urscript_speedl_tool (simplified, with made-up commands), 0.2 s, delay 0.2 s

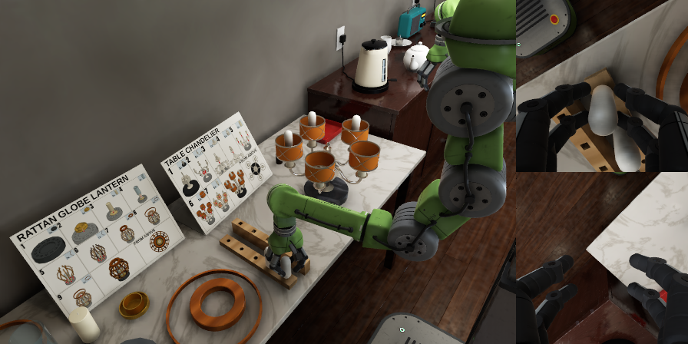R 610 577 1277, 0 100 -1, -100 0 -9, 60, tips 19 -38 147, 18 38 147, -18 38 146, -18 -38 147. L 18 847 697, 0 100 0, -95 0 -33, 24, tips 18 20 146, 18 -20 146, -18 -20 147, -18 20 147. Base. Camera 923, -5 58 81, 100 8 0

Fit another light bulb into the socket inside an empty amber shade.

right: speedl(in_tool([0.000, 0.000, 0.000, 0.00, 0.00, 0.00]), a=5)
right: rq_move(133)
right: set_thumb([0.000, 0.000, 0.000])
right: set_index([0.000, 0.000, 0.000])
right: set_middle([0.000, 0.000, 0.000])
right: set_ring([0.000, 0.000, 0.000])
left: speedl(in_tool([0.000, 0.000, 0.000, 0.00, 0.00, 0.00]), a=5)
left: rq_move(226)
left: set_thumb([0.000, -0.011, 0.000])
left: set_index([0.000, 0.006, 0.000])
left: set_middle([0.000, 0.014, 0.000])
left: set_ring([0.000, -0.012, 0.000])
set_base([0.000, 0.000, 0.00])
